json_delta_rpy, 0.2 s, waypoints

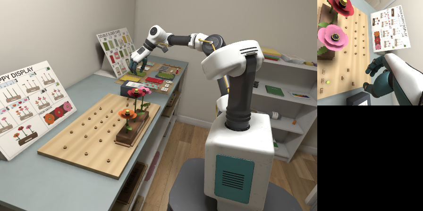R 602 -390 243, 17 -24 -96, 48 87 -13, 22, tips 15 28 124, 24 65 125, 6 65 125, -10 40 66, -22 39 59. Base. Camera 116 526 618, 30 -82 -49, -91 -40 11

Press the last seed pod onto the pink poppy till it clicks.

{"arm": {"position": {"x": 0.9, "y": 0.5, "z": -0.6}, "rotation": {"roll": -0.1, "pitch": 0.1, "yaw": 0.0}, "thumb": {"thumb_x": 0.1, "thumb_y": -0.1, "thumb_z": 0.0}, "index": {"index_x": 0.0, "index_y": 0.1, "index_z": 0.0}, "middle": {"middle_x": 0.0, "middle_y": 0.1, "middle_z": 0.0}, "ring": {"ring_x": -0.1, "ring_y": 0.0, "ring_z": 0.0}, "little": {"little_x": 0.2, "little_y": -0.1, "little_z": -0.1}}, "base": {"forward": 2.0, "left": -16.4, "turn_left": 0.0}}
